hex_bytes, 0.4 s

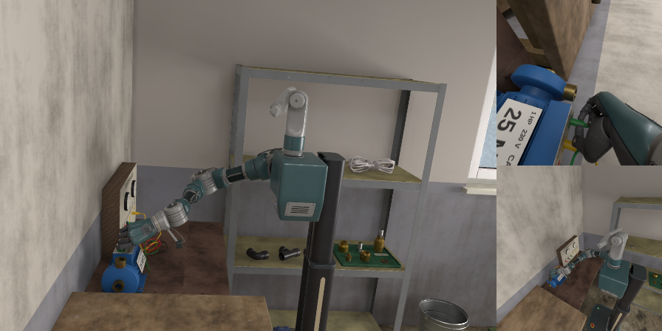R -396 680 1414, -83 52 20, -27 -6 -96, 0, tips 16 36 106, 18 58 108, 6 44 65, -10 42 58, -22 41 52. Base. Camera 851, 2 24 97, 100 -8 0

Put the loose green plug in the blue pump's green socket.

7FF7FD7F4800800800DB97FF76F81B7E187A8168007FA8488027F28477FB7E283F800800800
